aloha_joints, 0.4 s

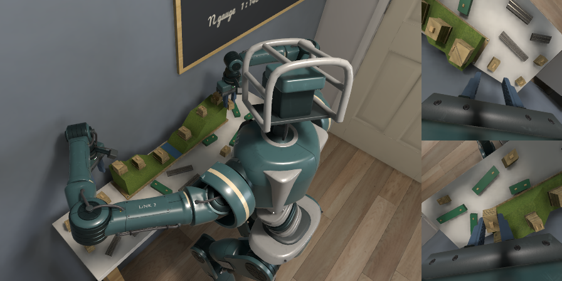R joints 106 60 -101 121 98 -89 76, 384 -241 156, 0 -1 -100, 29 96 -1, 27. L joints 114 62 -114 95 -79 86 -128, 469 360 157, 0 0 -100, -37 93 0, 46. Torso joints 329. Base. Camera -200 566 1034, 42 -51 -75, -74 -67 3
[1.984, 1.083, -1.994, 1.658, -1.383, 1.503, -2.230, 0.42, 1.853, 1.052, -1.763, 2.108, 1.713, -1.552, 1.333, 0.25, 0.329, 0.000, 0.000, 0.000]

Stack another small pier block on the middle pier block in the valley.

[1.825, 1.089, -2.028, 1.632, -1.465, 1.331, -2.536, 0.42, 1.858, 0.729, -1.733, 1.942, 1.782, -1.528, 1.367, 0.00, 0.329, 0.000, 0.000, 0.000]
